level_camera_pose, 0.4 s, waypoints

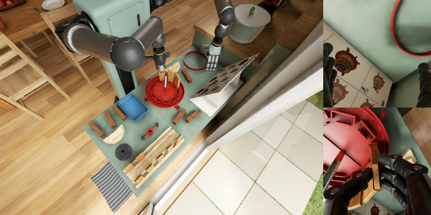R 10 724 643, 9 99 11, -16 -9 98, 7, tips 0 -13 145, 23 10 147, 0 11 147, -23 11 147. L 351 777 764, 1 100 0, 6 0 100, 126, tips 0 76 145, 23 -74 147, 0 -74 147, -23 -74 147. Base. Camera 912, 2 89 45, 100 -2 0
R502681411509599511484491598007t500500500i500500500m500500500r500500500 L588694441501600500506500600126t500500500i500500500m500500500r500500500 B500500500

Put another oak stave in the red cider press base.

R504682411503599510485491598000t500510496i500493498m500497499r500494498 B501500500
